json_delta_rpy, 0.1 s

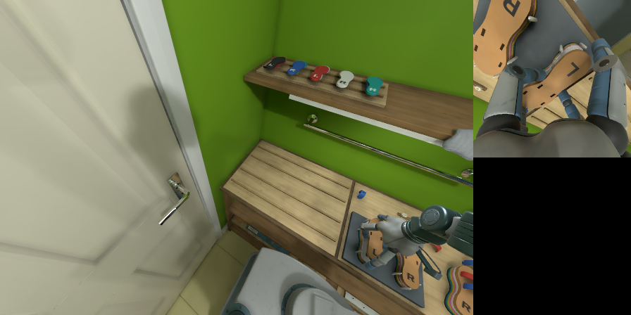R 402 -148 851, 11 0 -99, 5 100 0, 39, tips 0 -29 156, 97 0 156, 0 29 157, -101 0 155. Base. Camera 4 205 1494, 53 35 -77, 55 -83 0

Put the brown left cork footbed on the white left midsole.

{"arm": {"position": {"x": -0.6, "y": 0.5, "z": -7.3}, "rotation": {"roll": -0.1, "pitch": -0.7, "yaw": 0.0}, "grip": 0.15}}
